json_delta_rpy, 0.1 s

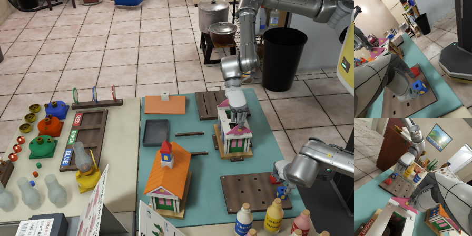R 579 95 186, 0 15 -99, 0 99 15, 0, tips 18 46 133, 18 59 135, 7 49 68, -12 47 60. L 460 322 78, 0 0 -100, 0 100 0, 22, tips 14 -24 134, 16 -77 135, 7 -47 80, -11 -44 71. Base. Camera 843 1014 1008, -2 -77 -64, -100 6 -5

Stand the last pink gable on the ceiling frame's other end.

{"right": {"position": {"x": 0.8, "y": 0.0, "z": -1.0}, "rotation": {"roll": 1.1, "pitch": 0.1, "yaw": 0.0}}}
